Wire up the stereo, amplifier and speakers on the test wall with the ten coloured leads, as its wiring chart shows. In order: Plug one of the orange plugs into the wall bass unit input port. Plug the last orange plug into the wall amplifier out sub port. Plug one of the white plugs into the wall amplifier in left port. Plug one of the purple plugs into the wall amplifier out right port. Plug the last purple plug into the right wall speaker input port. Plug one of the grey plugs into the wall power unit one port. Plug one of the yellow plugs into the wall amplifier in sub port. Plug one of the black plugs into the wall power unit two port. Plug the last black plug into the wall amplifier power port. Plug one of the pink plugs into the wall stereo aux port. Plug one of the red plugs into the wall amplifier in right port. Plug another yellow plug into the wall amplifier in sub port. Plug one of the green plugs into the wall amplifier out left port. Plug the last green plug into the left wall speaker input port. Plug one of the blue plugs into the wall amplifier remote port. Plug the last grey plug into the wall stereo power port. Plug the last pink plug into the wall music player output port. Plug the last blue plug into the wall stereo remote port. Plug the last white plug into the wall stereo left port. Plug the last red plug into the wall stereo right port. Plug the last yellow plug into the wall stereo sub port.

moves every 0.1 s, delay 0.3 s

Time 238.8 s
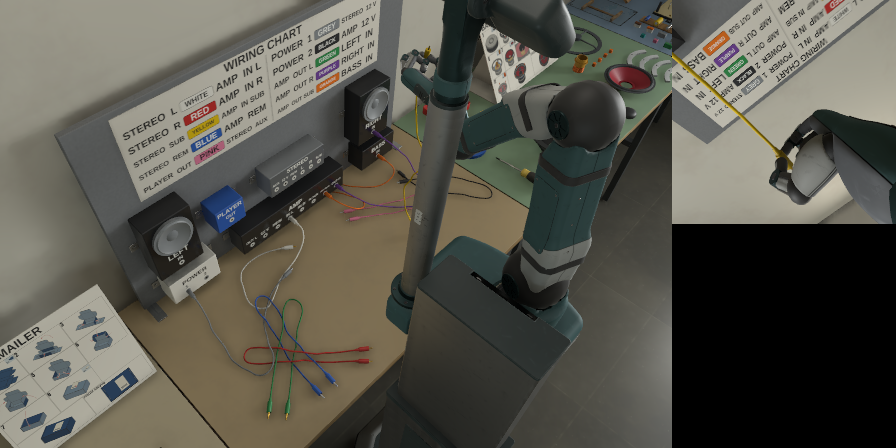C551 R549677514526474593404484523001t518535606i519556608m507545562e587628401

R491517489482497492500t500507497i501493496m500500501
R490520488479497490500t501508496i502492495
R489521486477496489500t501509496i502491495
R486523485476496488500t501510495i502490494
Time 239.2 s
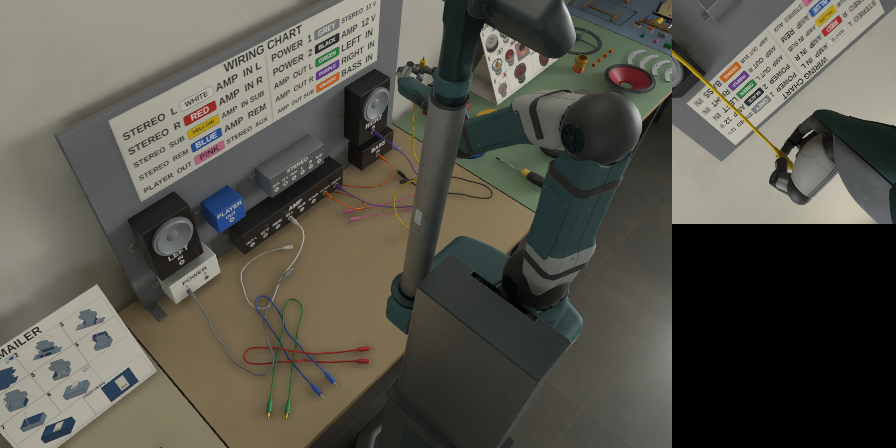C551 R547683511522490597403497522001t518535606i519556608m507545562e590627394

R481529484476494487500t501511494i502489493
R475535482478492486500
R468540480483490487500
R464542479487489489500i502489494
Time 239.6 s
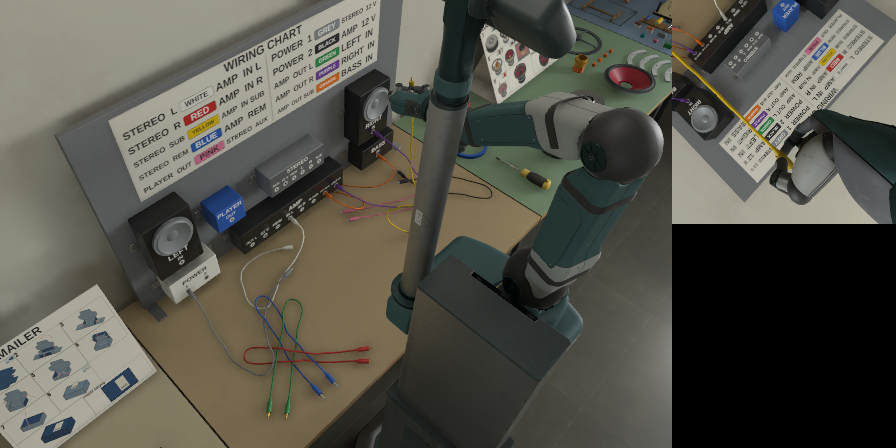C551 R541694505517520597403520513000t517535606i519555608m507545563e594628386

R462544478489488490500
R461544478491488490500
R460544479494487492500
R459544480499488496500
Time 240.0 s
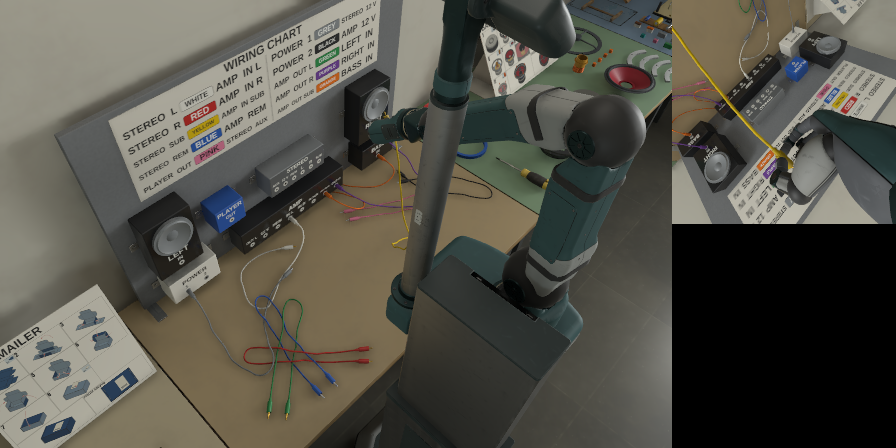C551 R528713497509540591408539492000t517535606i521555608m507545563e591627392

R458544482506488502500
R456544484512488507500
R455545485515488511500
R455545485515489512500t504511495i498490493
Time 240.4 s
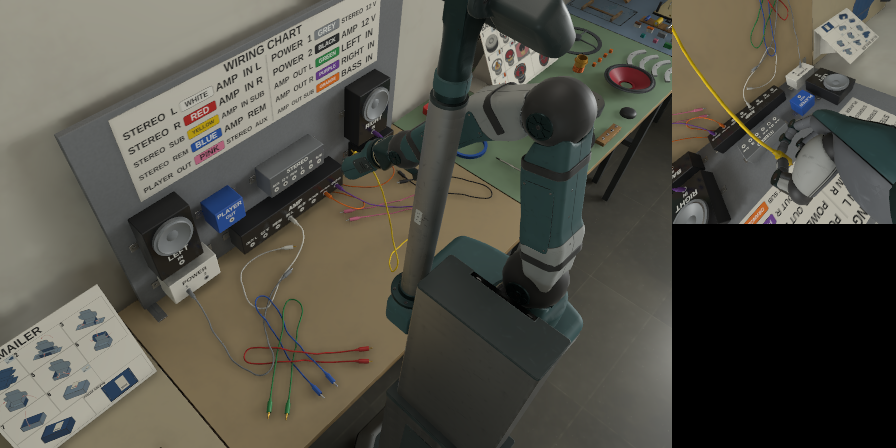C551 R511732489497544590416547474000t516535605i523554608m507545563e579629405

R457546487514490511500
R462548491512492508500
R479549503503496496500
R497549515494500485500
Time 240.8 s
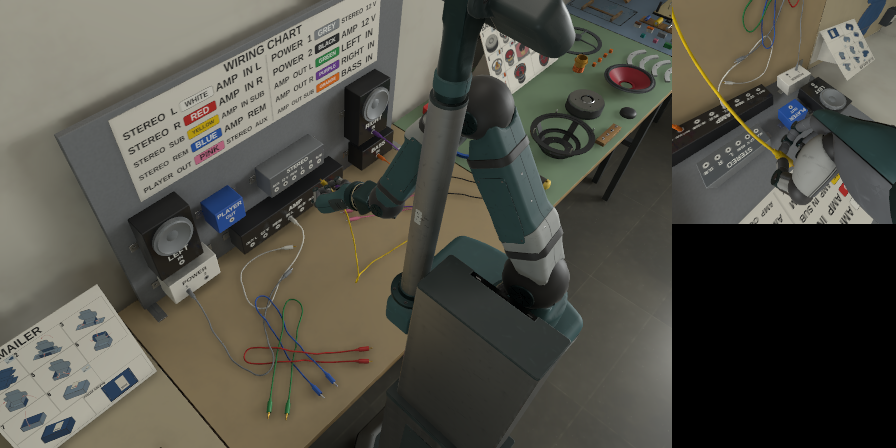C551 R491751484477523594414541469000t517535606i519555608m507545563e557640420

R509546521489502479500
R513543524487502477500
R513542526485503476500
R514542528483503477500
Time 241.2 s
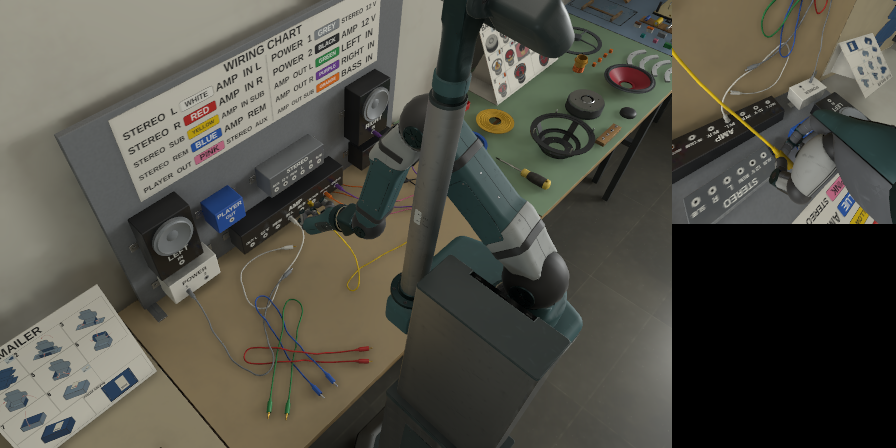C551 R485773488475526593421550465000t518535606i519555608m507545563e540657432

R513543531484503480500
R511544534486503483500
R508542535489503488500
R506537535493504492500
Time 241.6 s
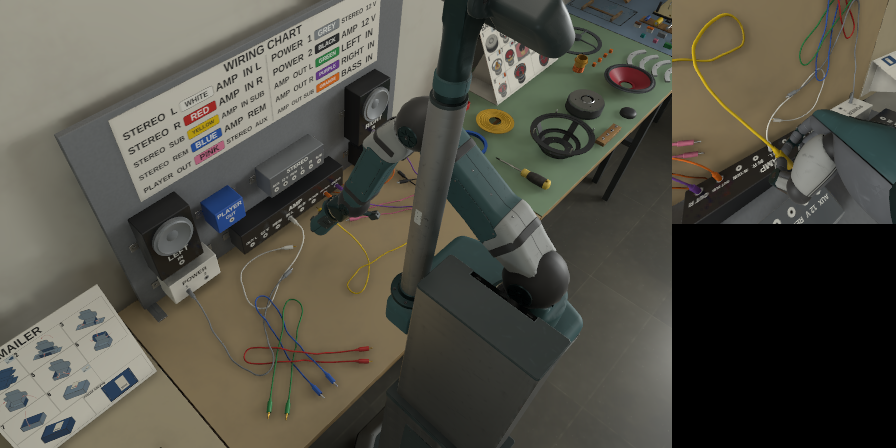C551 R492793500492552585439565455000t518535606i519555608m507545563e539664440

R505533532495503494500
R502529529496503496500
R496523526497502497500
R491517522
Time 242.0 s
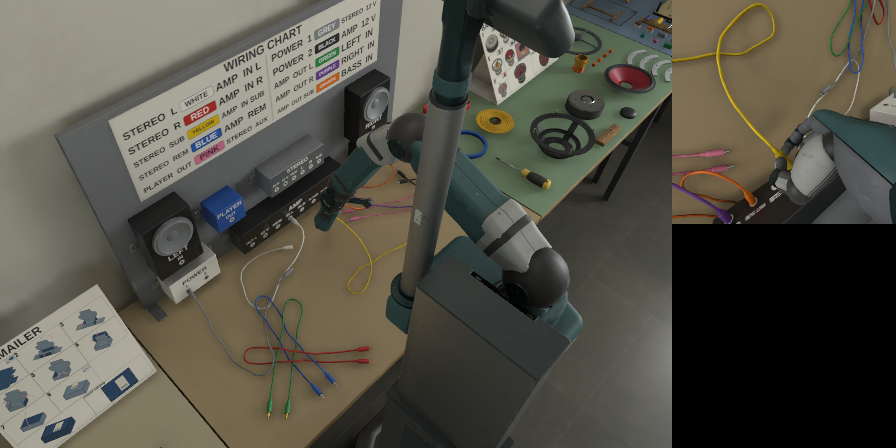C551 R495811515506564577448568448000t518535606i519555608m507545563e538683452

R488511518
R488507514500500500500
R490504509t501509495i502491495
R493502506t501508496i502492496m500500499
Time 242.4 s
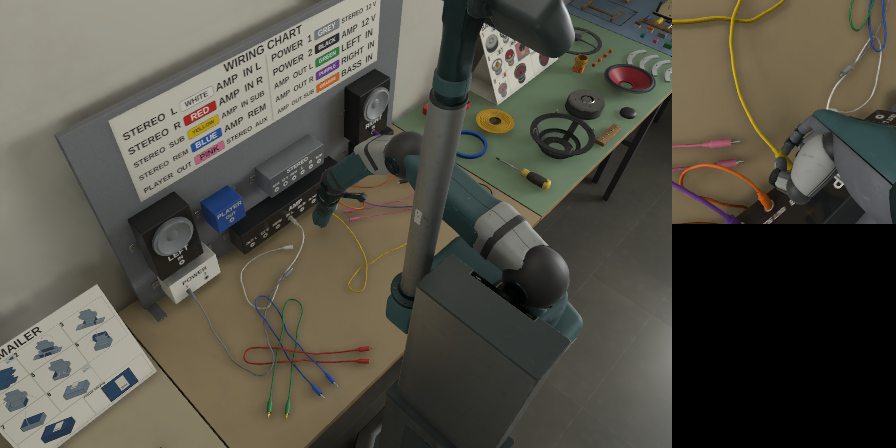C551 R493821526511567574450568446000t519535606i519555608m507545563e538699457

R496501504t500505498i500495498
R498501501i500495497
hold
hold
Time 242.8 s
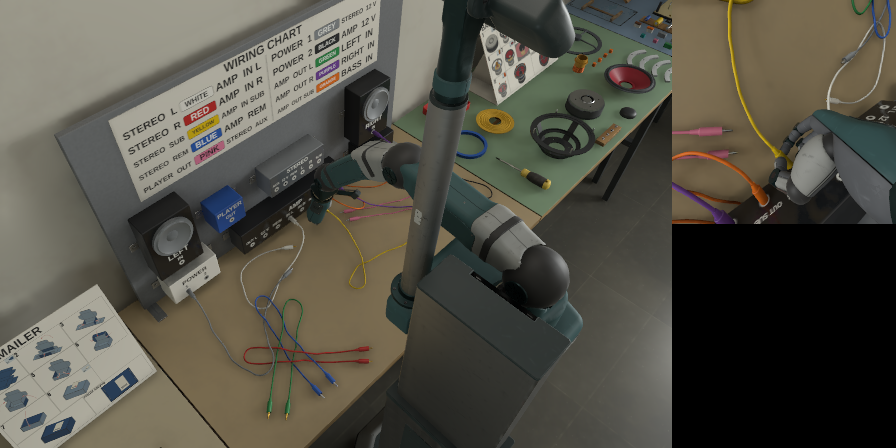C551 R489822530511567574450568446000t519535606i520555608m507545563e537707458

hold
R507499494
R513500488500502501500
R511501489500507503500
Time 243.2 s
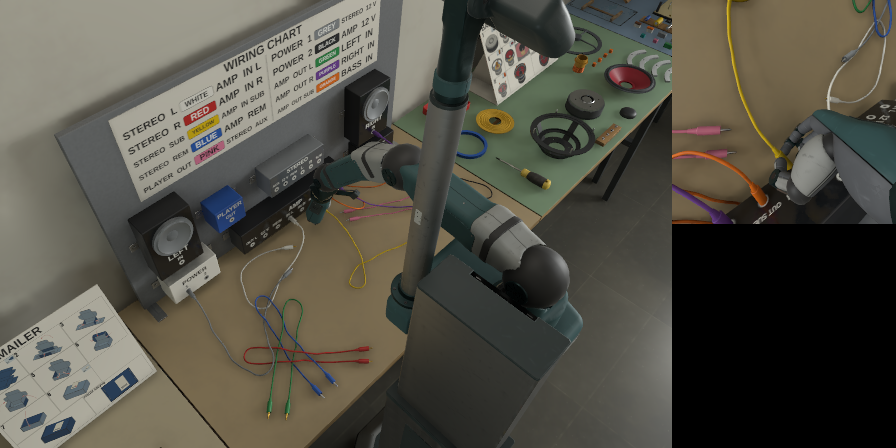C551 R489823530510567574450568446001t518534606i519555608m507545562e537708458

R506501493500512506500t501506497i501494497
R504501496499517508500t501508496i501493496m500500501
R503501497498520509500t501506497i501494497
R503502497498521511500t501508496i501493496
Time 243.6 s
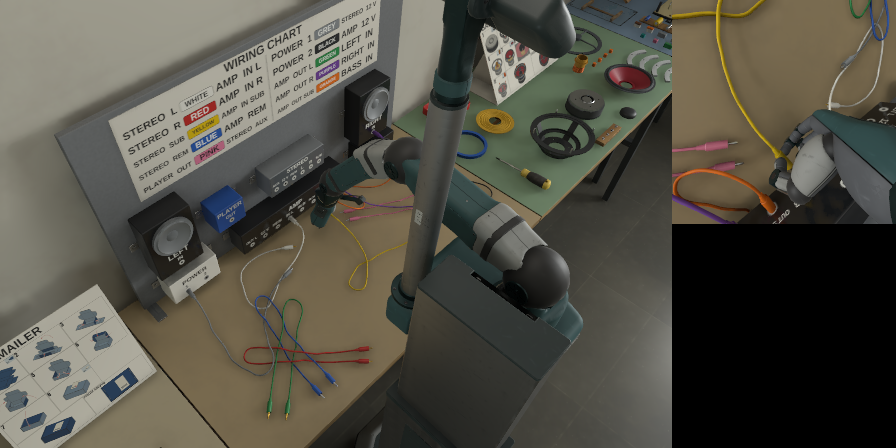C551 R493823526513567573444566450001t518534606i519555608m507545562e537703458

R503502497499522512500t501506497i501494497
R503502498498523513500
R504502497498523514500t501507496i501494496
R504501497498523514500t501508496i501492496
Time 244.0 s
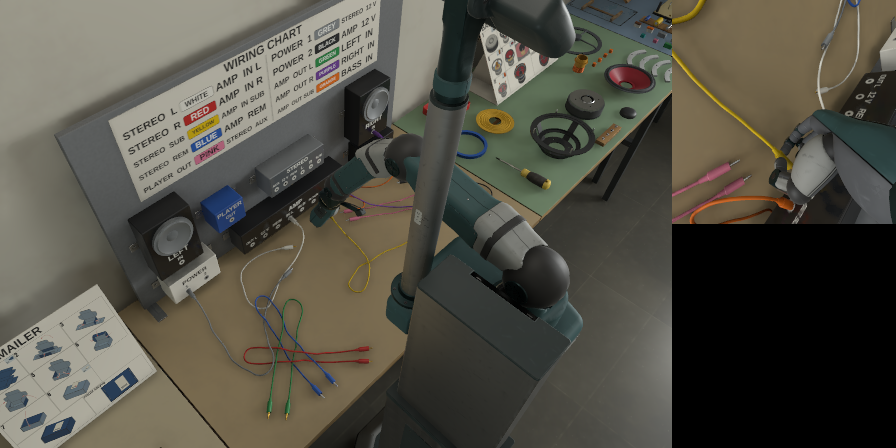C551 R495824525524571566422555469001t518535606i519555608m507545563e538701458

R504501498497523514500t501509495i502491495
R505502498497522514500t501511494i502490494
R505502497497521514500i501489493
R504501497497520514500t501511494
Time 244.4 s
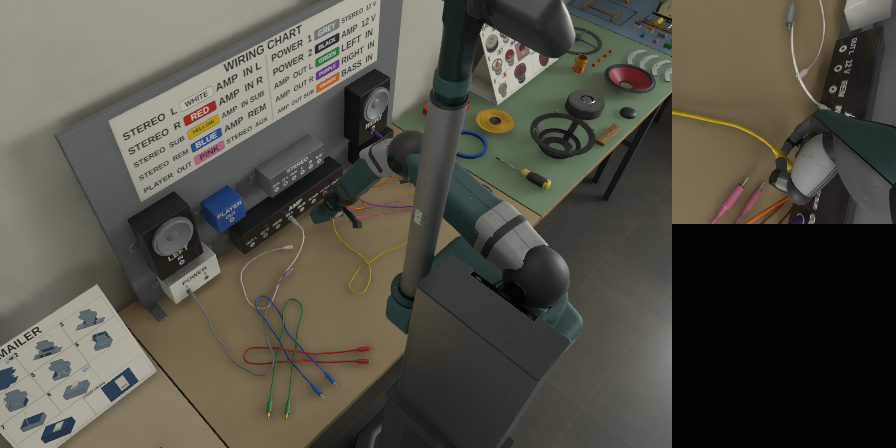C551 R497825523530579553407536499001t518534606i519555608m507545563e539700458

R504501498497518513500
R504502498497516512500t502510495i495492494
R504502499497514511500t503506497i494495496m500500499
R504503499498512510500t504505498i496495497
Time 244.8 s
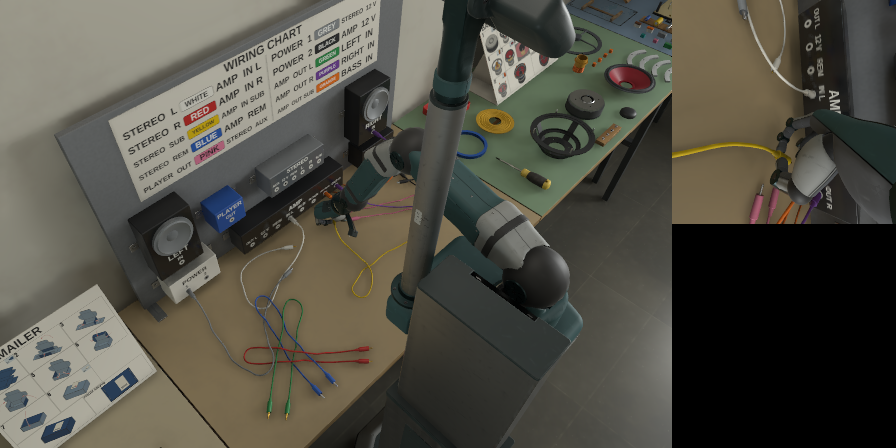C551 R499826522526588540405516528000t517535606i526553608m507545563e540698459

R503505499498510508500t503505498i501495498
R502512499499506505500
R501516499
R501515500
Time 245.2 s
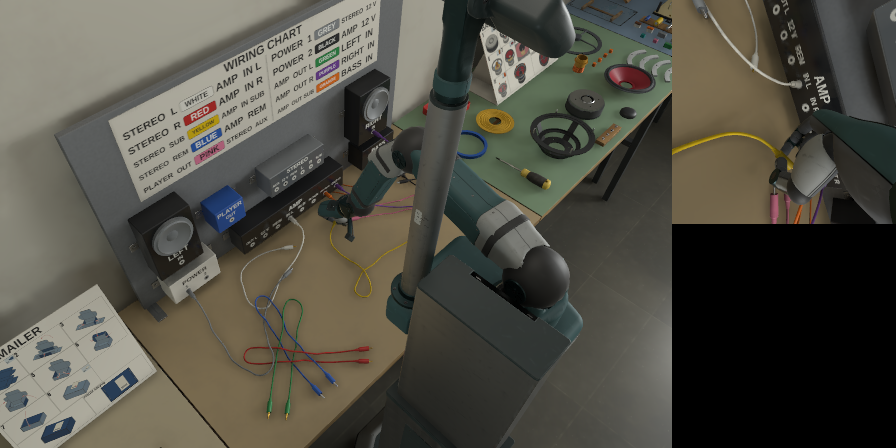C551 R500828521519593532411502546000t519535606i519556608m507545562e542699460

R501511500500500500500
R500505499
R500502499i501495497
R500502499500500500500t501507496i501493496m500500501
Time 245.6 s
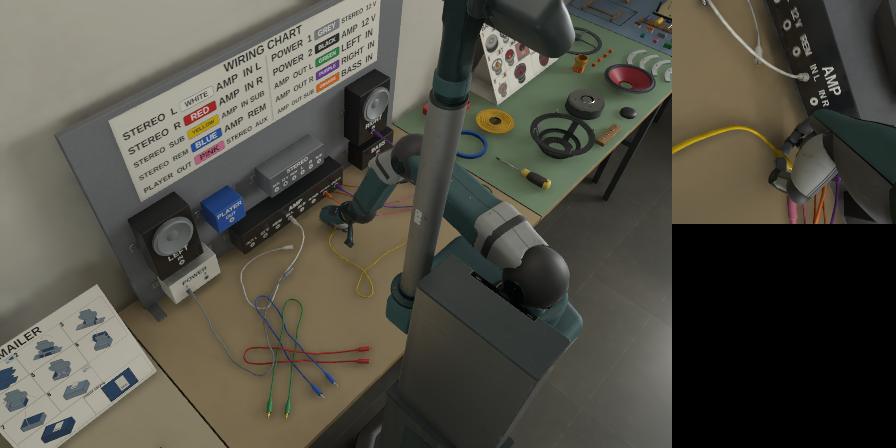C551 R500834521517594530413500549001t519534606i519556609m507545562e542704461

Rt501508496i501492496
Ri501492495
R501502500503496498500t501507497i501493496
R500502500506492496500t501506497i501494497
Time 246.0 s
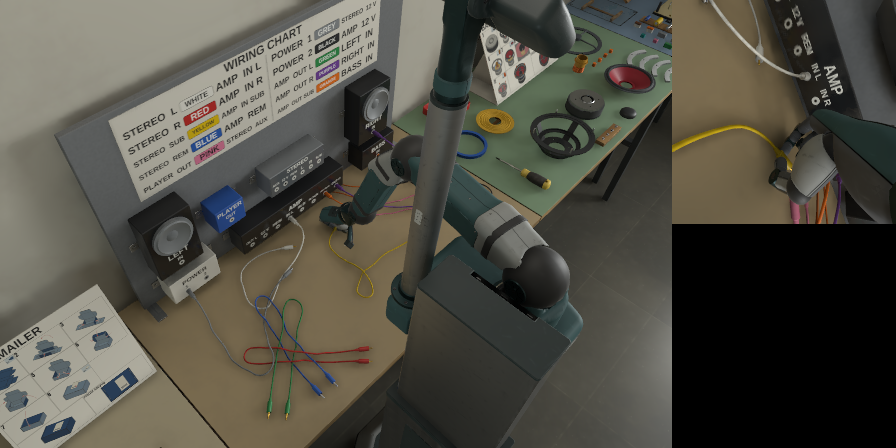C551 R500834521517594530413500550001t518535606i519556608m507545563e541705461

R500501500508491496500t501505498i501495498
R501501500508492497500t501504498i501496498
R501502500508492497500t500503499i500497499
R501502499508492496500m500500501
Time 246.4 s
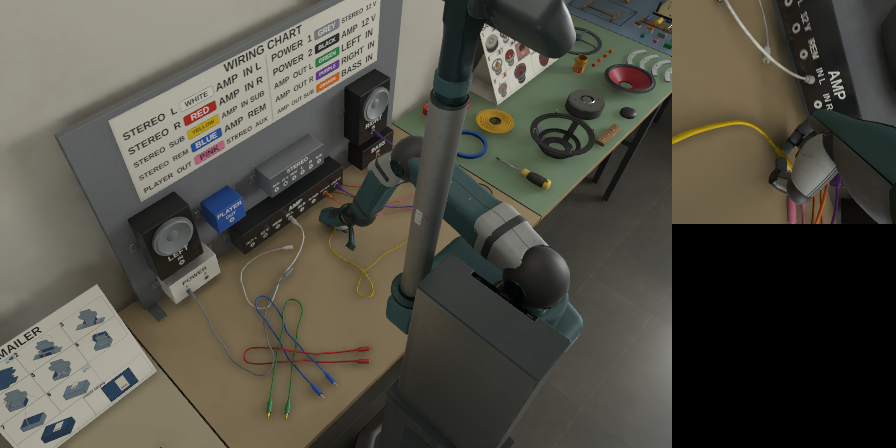C551 R500834521518591537410500543001t518535606i519556608m507545563e541705461

R501501499508493497500t499502499m500500502
R501502500508493497500t500502499m500499503
R501502500508493497500i501497499
R501502500508494498500m500499502
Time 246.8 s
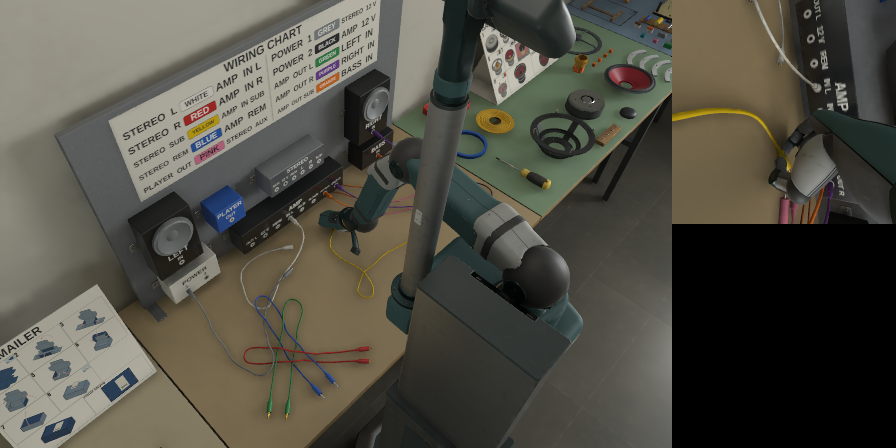C551 R500834521517585549405500533001t519534606i518556608m507545563e541706460

R501502500509494498500m500500502
R501502499509494498500
R501502499508495498500
R501502500508495498500i500497499m499500501
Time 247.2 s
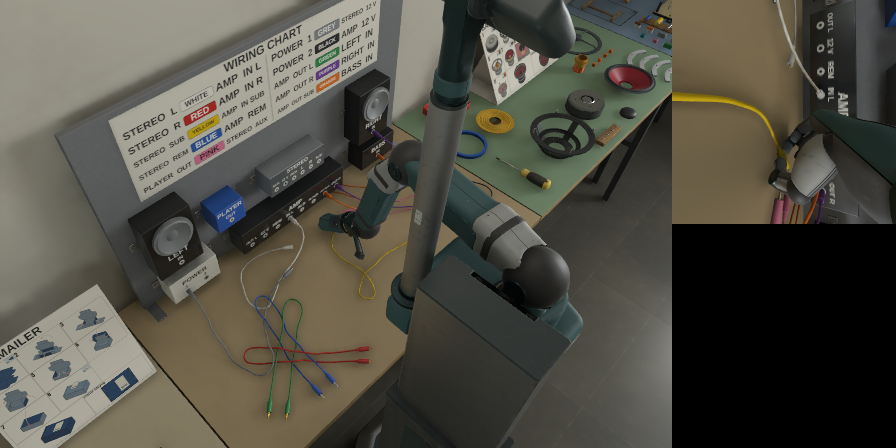C551 R500833522514578561403499524001t519534606i519556608m507544566e540708460

hold
R501502500502499499500
Rm500500501
hold
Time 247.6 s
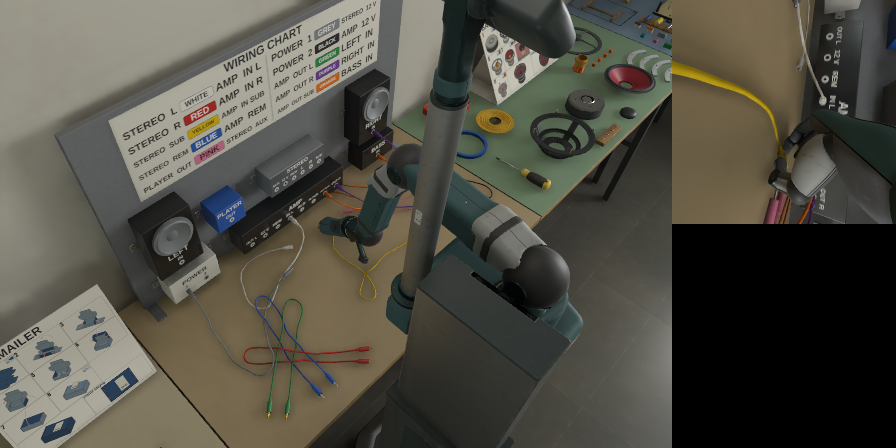C551 R500833522512570571401499517001t519534606i519556608m506544568e540710460

Ri501496498
Rt500506497i501493496
R501501500t500510495i502489494m500500498
R501499499t500512494i502488493m500500497
R500496500
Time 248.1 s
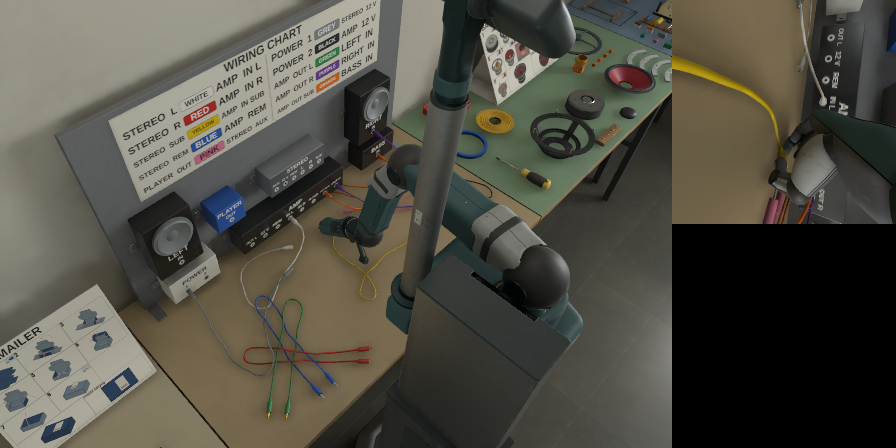C551 R500833522511569571401500516001t518534606i519557608m506544569e540710460

R500493500t501510495i501490494m500500497
R501491499t502510495i497489493
R500486500t503508497i497490494m500501498
R500484500t503505499i496493496m500501498
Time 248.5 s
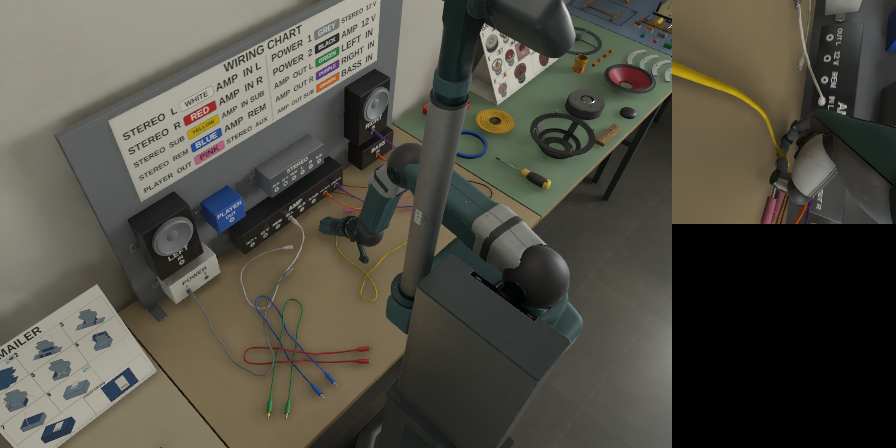C551 R500832522512569571401500516000t517535605i523555608m506544566e540709460

R500483500t503504499i495495496
R500485500i497494496
R500487500i500494496
R500491500
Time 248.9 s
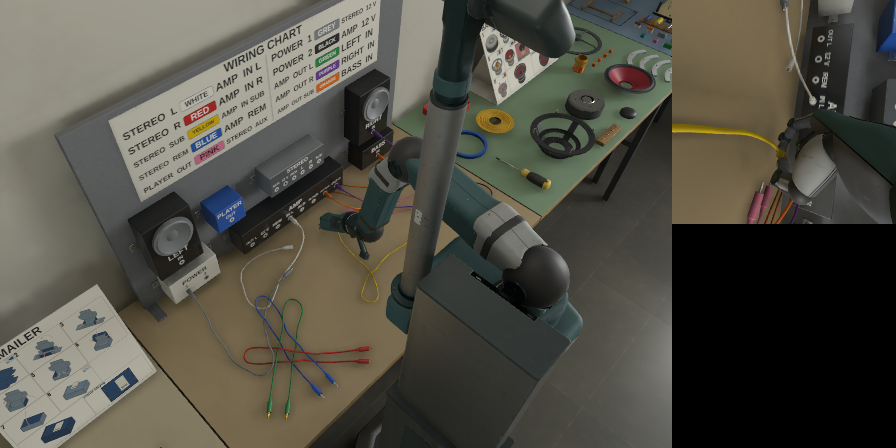C551 R500827522512569571401500516000t516536606i523555609m506545564e540704460

R500495501
hold
hold
hold
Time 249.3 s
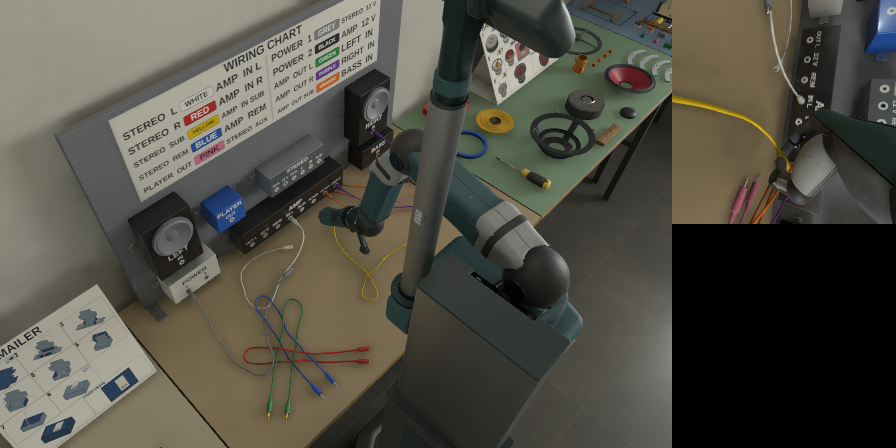C551 R500821522511569571401500516001t518534607i519556608m506545563e540699459

R499500500500497495500
R498500501499494490500
R497500501499492487500
R496500502499490485500
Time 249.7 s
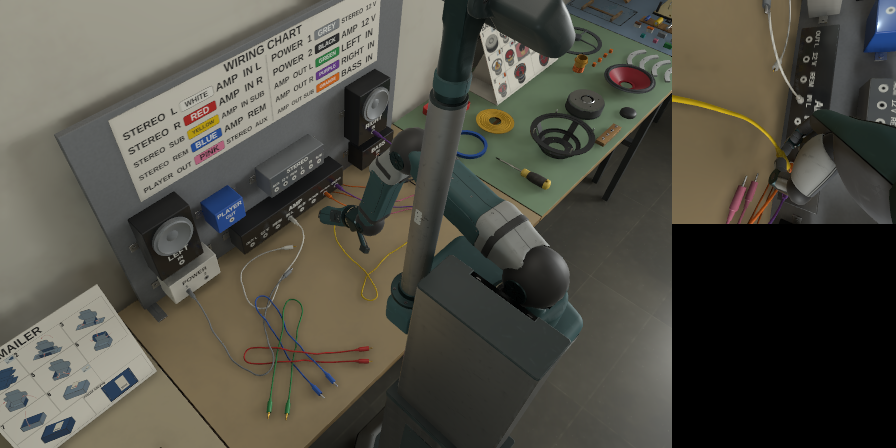C551 R500821522512569571401501516001t518534607i519556608m506545563e540699459

R495501502499487481500
R494501503498484479500t500506497
R495501503497483479500t500508496i501493496
R495501503497482479500t501509495
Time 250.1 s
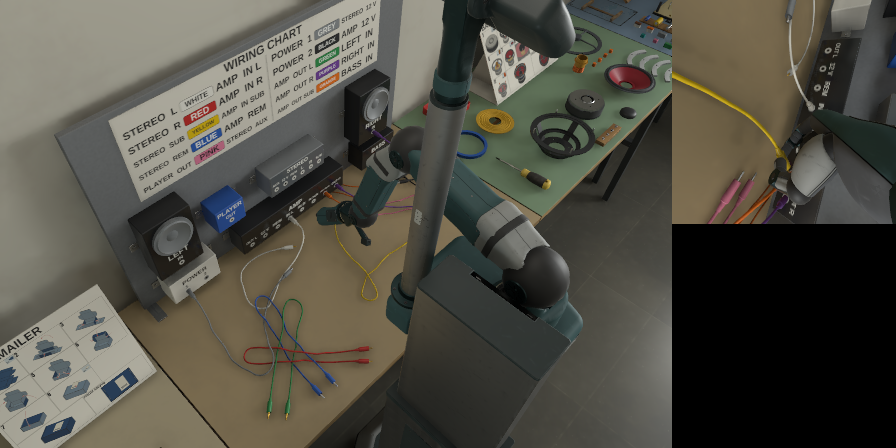C551 R499821523517567572403522502001t518534607i519556608m506545563e540697458

R495501502497482481500t501510495i502491495
R495500502496482483500t501511494i502490494
R496500503496484485500t501512493i502489493
R496500503496485487500
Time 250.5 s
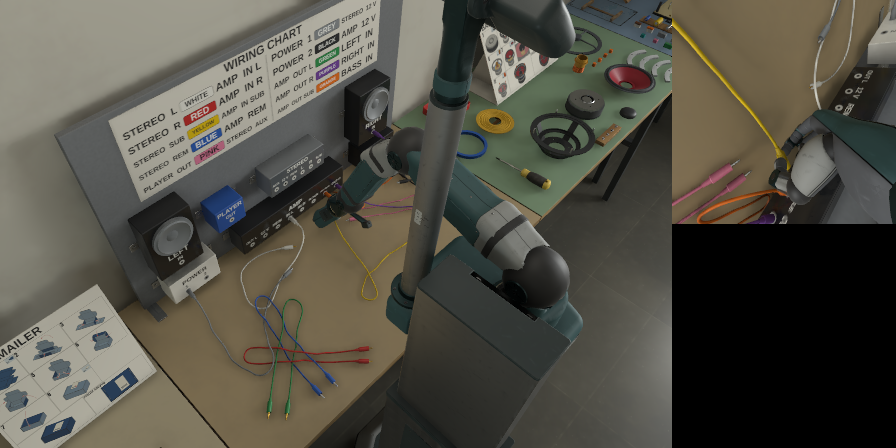C551 R496822524517564575418551475001t518534606i519556608m506545563e539697458

R497500502496487489500
R496500503496489491500t502511495
R493500507498492494500t502509496i496491494
R490500510499495497500t502505498i495494496
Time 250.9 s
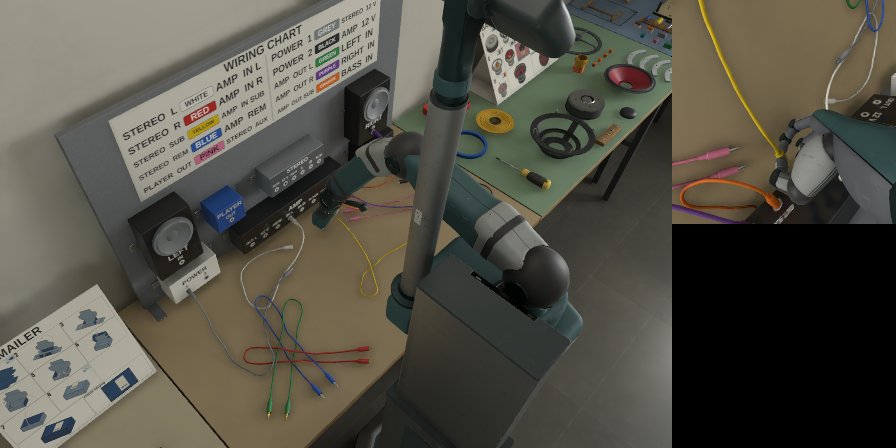C551 R494822525513565575439565454000t517535605i524555608m506545563e538700457

R491500510t502504499i496494497
R494500507i500494497
R496499504500500500500t502505497
Ri501495497
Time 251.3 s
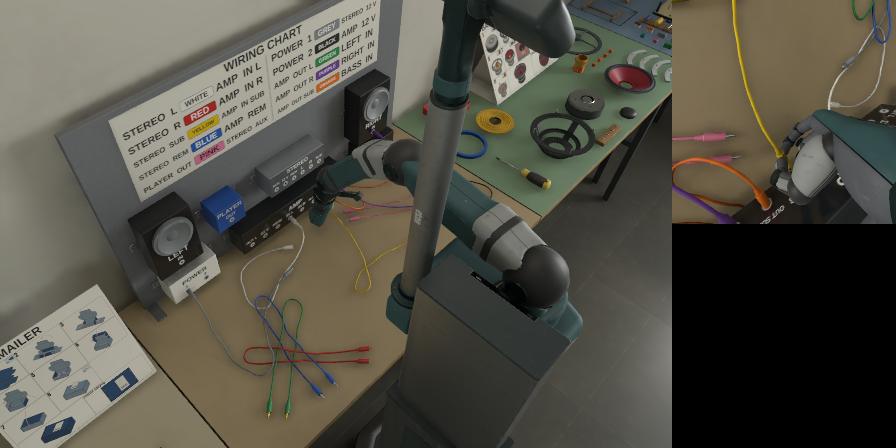C551 R491822529510567574450568446001t518535606i519556608m506545563e537705458

R499500501
hold
hold
hold
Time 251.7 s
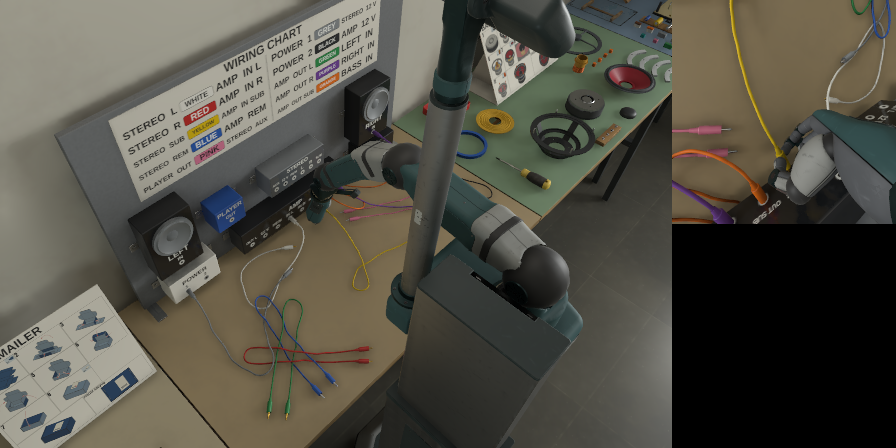C551 R489822530510567574450568446001t519534606i519556608m506545563e537708458

hold
R499500501497500498500
R497500502495500496500
R496499504496500497500
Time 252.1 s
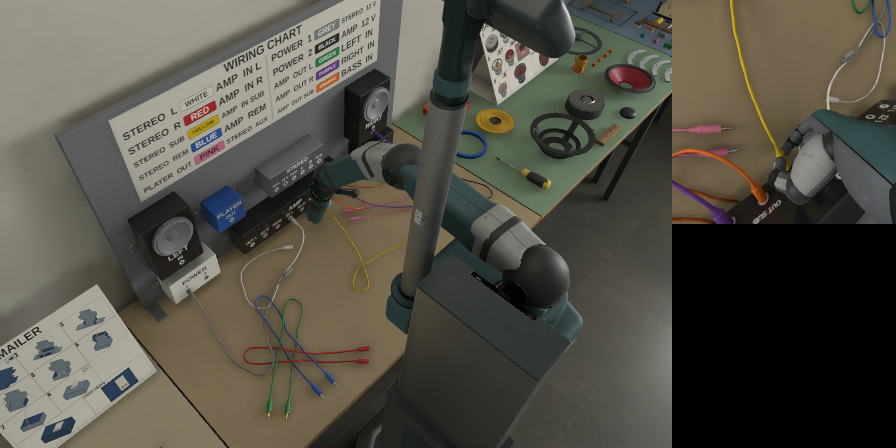C551 R489822530510567574450568446001t519534606i519556608m506545563e537708458

R496499504
R497500503t499506497
R497500503500500500500
R497500503
